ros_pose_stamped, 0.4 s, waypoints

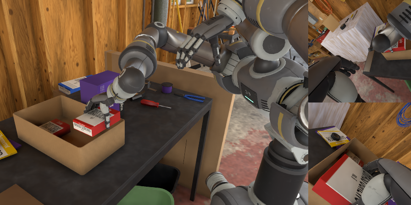R 734 -91 961, 13 -6 -99, 69 -71 13, 81, tips 14 -4 105, 17 93 103, 3 89 106, -11 90 102, -24 85 87. L 490 88 1205, 0 0 -100, -100 0 0, 81, tips 13 10 103, 18 -89 104, 3 -90 105, -11 -90 102, -24 -88 86. Camera 726 610 1366, -22 -87 -44, -97 22 6
right_pose: {position: {x: 0.7337, y: -0.0914, z: 0.9612}, orientation: {x: 0.923, y: 0.378, z: 0.048, w: 0.053}}
right_gripper: {position: 0.0806}
right_thumb: {thumb_x: 0.0136, thumb_y: -0.0039, thumb_z: 0.1049}
right_index: {index_x: 0.0174, index_y: 0.0926, index_z: 0.1027}
right_middle: {middle_x: 0.0031, middle_y: 0.0885, middle_z: 0.1056}
right_ring: {ring_x: -0.0106, ring_y: 0.0898, ring_z: 0.1022}
right_little: {little_x: -0.0236, little_y: 0.0853, little_z: 0.0872}
left_pose: {position: {x: 0.4898, y: 0.0878, z: 1.2049}, orientation: {x: 0.707, y: -0.707, z: 0.000, w: 0.000}}
left_gripper: {position: 0.0806}
left_thumb: {thumb_x: 0.0126, thumb_y: 0.0103, thumb_z: 0.1033}
left_index: {index_x: 0.0177, index_y: -0.0890, index_z: 0.1043}
left_middle: {middle_x: 0.0033, middle_y: -0.0895, middle_z: 0.1053}
left_ring: {ring_x: -0.0105, ring_y: -0.0901, ring_z: 0.1021}
left_little: {little_x: -0.0236, little_y: -0.0879, little_z: 0.0857}

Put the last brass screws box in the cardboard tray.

right_pose: {position: {x: 0.8078, y: -0.1476, z: 0.9579}, orientation: {x: 0.925, y: 0.372, z: 0.050, w: 0.056}}
right_gripper: {position: 0.0666}
right_thumb: {thumb_x: 0.0116, thumb_y: 0.0341, thumb_z: 0.1039}
right_index: {index_x: 0.0168, index_y: 0.0661, index_z: 0.1081}
right_middle: {middle_x: 0.0034, middle_y: 0.0758, middle_z: 0.1060}
right_ring: {ring_x: -0.0097, ring_y: 0.0833, ring_z: 0.1036}
right_little: {little_x: -0.0236, little_y: 0.0845, little_z: 0.0878}
left_pose: {position: {x: 0.4896, y: 0.0875, z: 1.2050}, orientation: {x: 0.707, y: -0.707, z: 0.000, w: 0.000}}
